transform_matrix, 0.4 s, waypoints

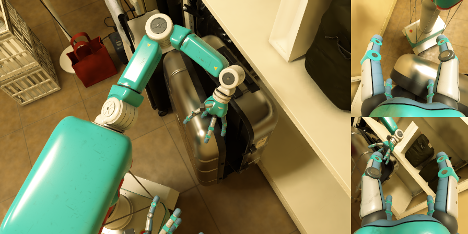R 402 19 941, 32 95 -7, 95 -32 -5, 126, tips 0 -73 123, 72 0 123, 0 72 123, -72 0 123. L 366 355 767, -26 -60 -76, -90 -13 41, 126, tips 0 73 123, 73 0 123, 0 -73 123, -76 0 122. Camera 512 -45 1724, -24 38 -89, 93 34 -11
right matrix: 0.072 0.946 0.317 0.402 0.051 -0.321 0.946 0.019 0.996 -0.052 -0.071 0.941; gripper: 0.126; thumb: 0.000 -0.073 0.123; index: 0.072 0.000 0.123; middle: 0.000 0.072 0.123; ring: -0.072 0.000 0.123
left matrix: 0.344 -0.903 -0.257 0.366 -0.788 -0.129 -0.602 0.355 0.511 0.409 -0.756 0.767; gripper: 0.126; thumb: 0.000 0.073 0.123; index: 0.073 0.000 0.123; middle: 0.000 -0.073 0.123; ring: -0.076 0.000 0.122

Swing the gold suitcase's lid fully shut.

right matrix: 0.072 0.946 0.316 0.403 0.052 -0.320 0.946 0.020 0.996 -0.052 -0.072 0.941
left matrix: 0.323 -0.918 -0.229 0.411 -0.817 -0.149 -0.557 0.384 0.477 0.367 -0.799 0.758; thumb: 0.000 0.073 0.124; ring: -0.092 0.000 0.111
